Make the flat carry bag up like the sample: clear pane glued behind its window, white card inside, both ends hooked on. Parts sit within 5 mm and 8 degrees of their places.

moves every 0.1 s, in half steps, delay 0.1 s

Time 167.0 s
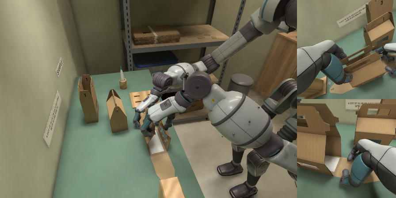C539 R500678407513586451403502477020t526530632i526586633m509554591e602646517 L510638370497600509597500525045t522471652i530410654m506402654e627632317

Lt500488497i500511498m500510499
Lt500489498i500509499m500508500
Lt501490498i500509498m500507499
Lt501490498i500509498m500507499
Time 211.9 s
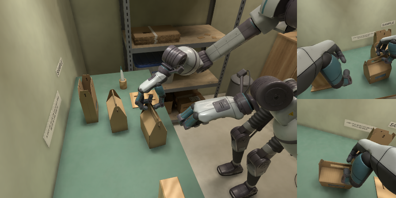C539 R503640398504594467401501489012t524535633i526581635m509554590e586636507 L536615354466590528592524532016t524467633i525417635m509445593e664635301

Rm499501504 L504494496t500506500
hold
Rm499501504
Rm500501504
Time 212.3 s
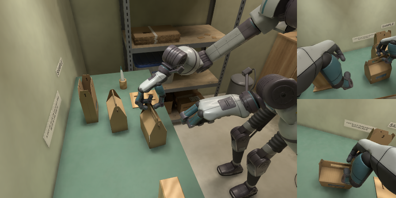C539 R503640398504594467401501489012t524535633i526581635m508554592e586636507 L538613353465590528591526532027t524474633i525409635m509445593e666634299

hold
R500498500 L498500500
R500488500m500501503
R498470500
R500454502m500500499
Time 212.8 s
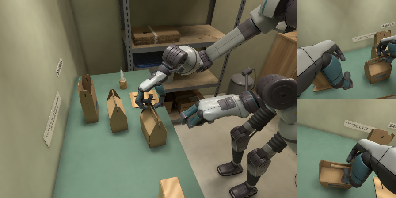C539 R503639398504595468401501489012t524535633i526581635m508555595e585636507 L538613353465590528591525532027t524474633i525409635m509445593e666634299

R502448518498496504500t501499500i500502500m500499498
R505452549497492508500
R508456577495490512500t500497500i499503500
R508460593493488513500t500497500i499503500e528490599
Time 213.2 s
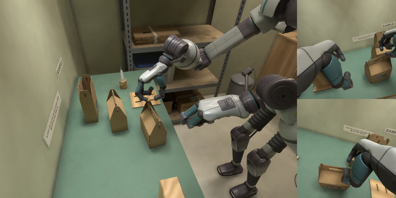C539 R503628402502594467401498487013t524535633i526582635m508554594e584633510 L537613352465590528591525532027t524474633i525409635m509445593e666634299

R510466600492486515500t500497500
R510466600494484515500t500496500i500504500
R510468598495484514500t500497500i500502500
R508468597493486513500t500495500i500504500
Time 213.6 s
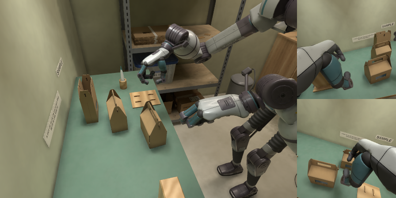C539 R505620423495592462404486477018t524531633i525585635m508554593e591631532 L537613353465590528591526531027t524474633i525409635m509445593e666634299

R507472587493488513500t500498500i500502500
R505478569495490512500t500496500i499504500
R504486543497494506500
R500496516t500498500
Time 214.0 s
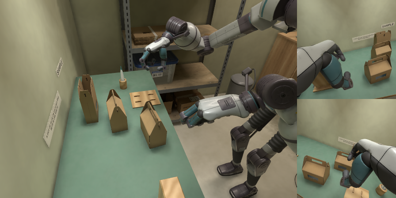C539 R506614441490590457408475469024t524527633i525589635m508554593e601626550 L538613353465590528591526531027t524474633i525409635m509445593e666634299

hold
hold
hold
hold
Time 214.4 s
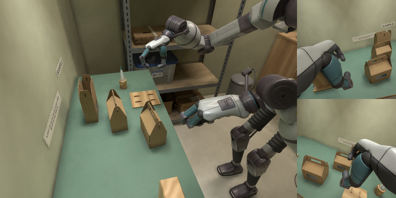C539 R506613443490590457409474469027t524525633i525591636m508554593e602626552 L537613353465590528591525532027t524474633i525409635m509445593e666634299

hold
R500500500
hold
hold
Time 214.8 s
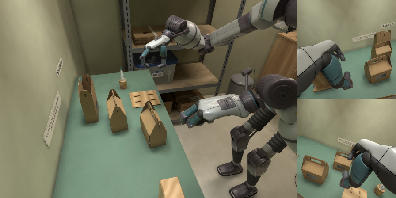C539 R506613443490590457408475469027t524525633i525591636m508554593e602625552 L538613353465590528591526532027t524474633i525409635m509445593e666634299

hold
hold
hold
hold
